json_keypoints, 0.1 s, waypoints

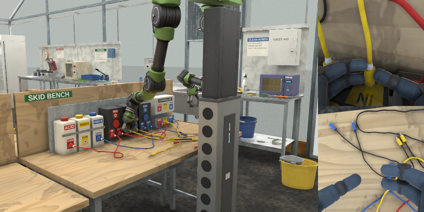R 257 -330 203, -26 0 -97, 0 100 0, 27, tips 0 -23 129, 12 22 130, -12 21 131. L 531 52 46, 12 -20 -97, 8 98 -19, 7, tips 0 11 125, 12 -12 129, -12 -14 131. Base. Camera -920 1420 546, 65 -75 -16, -75 -66 0
{"right": {"points": [288.0, -329.7, 318.8, 257.2, -353.2, 202.8, 257.1, -305.9, 202.9], "thumb": [0.0, -22.8, 129.3], "index": [11.5, 21.9, 130.5], "middle": [-11.5, 21.2, 130.6]}, "left": {"points": [516.3, 75.5, 162.8, 532.1, 64.8, 43.5, 530.1, 38.5, 48.7], "thumb": [0.0, 10.8, 125.4], "index": [11.5, -12.4, 129.5], "middle": [-11.5, -14.1, 130.7]}, "base": [0.0, 0.0, 0.000]}

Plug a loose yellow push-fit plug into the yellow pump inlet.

{"right": {"points": [287.7, -329.4, 318.9, 257.5, -353.8, 202.8, 257.3, -305.3, 202.8], "thumb": [0.0, -23.5, 129.6], "index": [11.5, 22.5, 130.6], "middle": [-11.5, 21.6, 130.6]}, "left": {"points": [527.9, 74.5, 164.8, 544.8, 59.6, 46.5, 543.3, 40.0, 50.4], "thumb": [0.0, -1.5, 118.4], "index": [11.5, -0.6, 123.2], "middle": [-11.5, 0.5, 123.5]}, "base": [0.1, 0.0, 0.000]}
